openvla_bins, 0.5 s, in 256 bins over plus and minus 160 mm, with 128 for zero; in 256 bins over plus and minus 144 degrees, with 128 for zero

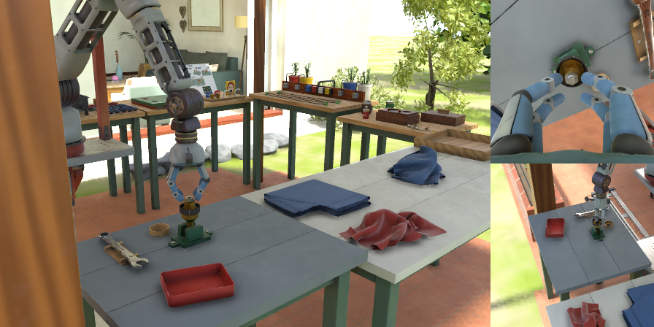R -157 84 1309, 0 96 28, -98 6 -20, 27, tips 18 -22 147, 18 22 147, -18 21 147, -18 -21 147. Camera 590, 0 -96 -29

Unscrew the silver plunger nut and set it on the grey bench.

128 128 128 128 128 128 31 128 135 128 128 122 128 128 124 128 128 134 128
